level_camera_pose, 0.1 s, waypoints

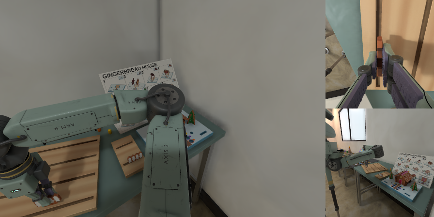R -339 460 205, 0 100 -1, -31 1 95, 7. Base. Camera 540, 0 57 82, 100 0 0
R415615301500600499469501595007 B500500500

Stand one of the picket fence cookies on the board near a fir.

R419611302500600499471501596000
